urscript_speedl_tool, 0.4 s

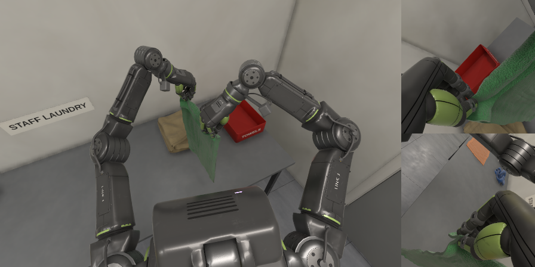R 21 500 417, -7 99 12, -89 -1 -46, 0, tips 15 40 125, 22 52 126, 3 50 126, -13 47 122, -27 48 109. L -77 497 595, -7 99 13, -93 -1 -36, 0, tips 18 -46 122, 16 -60 127, 3 -51 124, -13 -48 122, -27 -50 109. Base. Camera 973, -3 77 64, 100 4 0

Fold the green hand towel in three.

speedl(in_tool([0.034, -0.093, 0.074, 0.02, -0.05, 0.16]), a=5) # right
rq_move(255) # right
set_thumb([0.000, 0.000, 0.000]) # right
set_index([0.000, 0.000, 0.000]) # right
set_middle([0.000, 0.000, 0.000]) # right
set_ring([0.000, 0.000, 0.000]) # right
set_little([0.000, 0.000, 0.000]) # right
speedl(in_tool([0.020, -0.130, 0.075, 0.01, -0.06, 0.47]), a=5) # left
rq_move(255) # left
set_thumb([0.000, 0.000, 0.000]) # left
set_index([0.000, 0.000, 0.000]) # left
set_middle([0.000, 0.000, 0.000]) # left
set_ring([0.000, 0.000, 0.000]) # left
set_little([0.000, 0.000, 0.000]) # left
set_base([0.000, 0.000, 0.000])
